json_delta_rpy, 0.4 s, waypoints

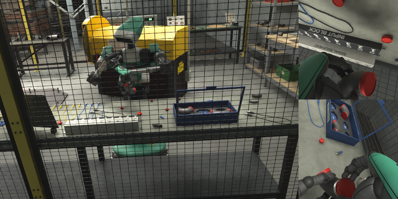R 530 -10 223, 3 3 -100, 46 88 4, 33, tips 15 21 124, 25 67 125, 6 71 124, -10 43 56, -22 42 51. L 520 3 175, 85 53 7, -42 59 69, 33, tips 15 -26 123, 27 -74 126, 7 -75 126, -10 -43 56, -22 -42 51. Base. Camera 2193 182 809, -92 -2 -40, 0 100 -6

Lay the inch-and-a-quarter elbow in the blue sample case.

{"right": {"position": {"x": 0.2, "y": 0.2, "z": 5.2}, "rotation": {"roll": -0.1, "pitch": 0.1, "yaw": 0.0}, "grip": 0.18, "thumb": {"thumb_x": 2.4, "thumb_y": 32.9, "thumb_z": -11.1}, "index": {"index_x": -2.7, "index_y": -15.5, "index_z": -4.8}, "middle": {"middle_x": 0.0, "middle_y": -15.4, "middle_z": -5.2}, "ring": {"ring_x": -0.1, "ring_y": 0.2, "ring_z": -0.2}, "little": {"little_x": -0.3, "little_y": -0.1, "little_z": 0.5}}, "left": {"position": {"x": -0.8, "y": 0.2, "z": -2.3}, "rotation": {"roll": 0.0, "pitch": 0.1, "yaw": 0.0}, "grip": 0.19, "thumb": {"thumb_x": 4.2, "thumb_y": -35.8, "thumb_z": -14.8}, "index": {"index_x": -5.1, "index_y": 20.5, "index_z": -5.4}, "middle": {"middle_x": -1.2, "middle_y": 21.5, "middle_z": -7.2}}}
